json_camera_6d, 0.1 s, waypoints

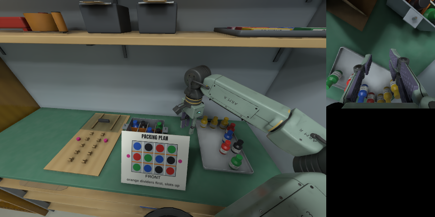R 117 89 536, 0 80 60, -43 -54 72, 38. Base. Camera 526, 0 -80 -60
{"arm": {"position": [0.117, 0.089, 0.536], "rotation": [-0.904, 0.253, -0.345, -0.428, -0.541, 0.724], "gripper": 0.038}, "base": [0.000, 0.000, 0.000]}

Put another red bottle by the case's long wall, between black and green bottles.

{"arm": {"position": [0.171, 0.094, 0.528], "rotation": [-0.863, 0.299, -0.407, -0.505, -0.516, 0.692], "gripper": 0.038}, "base": [0.000, -0.001, 0.000]}
